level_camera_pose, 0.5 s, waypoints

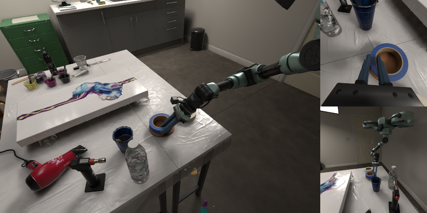R -9 570 496, -68 72 -12, -18 0 98, 18. Camera 1349, -2 66 75, 100 4 0
R498643374432572488482500598018

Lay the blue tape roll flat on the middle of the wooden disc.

R498645374432572488482500598044
